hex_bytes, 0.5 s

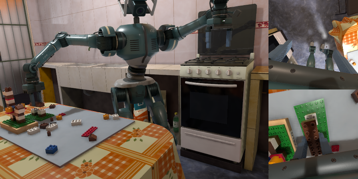R -599 315 1127, 0 100 -2, 50 1 87, 30. L 402 37 972, 0 100 0, -93 0 -37, 110. Base. Camera 411, -1 23 97, 100 6 0

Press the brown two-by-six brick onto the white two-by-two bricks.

8468298828057FB7F5FFF800800800800800800000800800800
